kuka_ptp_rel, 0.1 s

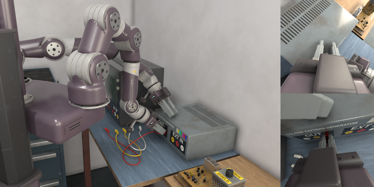R joints 1 29 74 82 33 -50 4, 430 -289 58, 59 -44 -68, -60 -80 -1, 11. L joints -40 82 -2 47 -119 -42 80, 472 -322 138, -7 -71 -70, -99 10 0, 26. Torso joints 787. Base. Camera -514 -676 585, 83 44 -33, 48 -88 3

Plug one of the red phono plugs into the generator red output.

R: PTP_REL {A1 -0.04, A2 0.05, A3 -0.13, A4 0.02, A5 0.21, A6 0.12, A7 -0.24}
R: GRIP(0.5)
